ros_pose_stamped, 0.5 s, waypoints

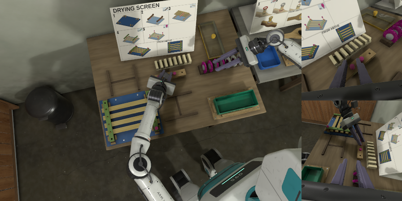R 547 -284 975, 25 68 -69, 94 -34 0, 30. L 675 -92 857, 44 -58 -68, -80 -60 0, 29. Base. Camera 366 203 1921, 21 -13 -97, -54 -84 -1
right_pose: {position: {x: 0.5465, y: -0.2841, z: 0.9750}, orientation: {x: -0.751, y: -0.528, z: -0.325, w: 0.226}}
right_gripper: {position: 0.0296}
left_pose: {position: {x: 0.6750, y: -0.0923, z: 0.8567}, orientation: {x: 0.822, y: -0.407, z: 0.356, w: 0.178}}
left_gripper: {position: 0.0292}
base: {forward: 0.0000, left: 0.0000, turn_left: 0.000}

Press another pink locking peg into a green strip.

right_pose: {position: {x: 0.5465, y: -0.2841, z: 0.9751}, orientation: {x: -0.751, y: -0.528, z: -0.325, w: 0.226}}
left_pose: {position: {x: 0.6762, y: -0.0919, z: 0.8436}, orientation: {x: 0.821, y: -0.407, z: 0.358, w: 0.178}}
left_gripper: {position: 0.0002}
base: {forward: -0.0001, left: 0.0000, turn_left: 0.000}
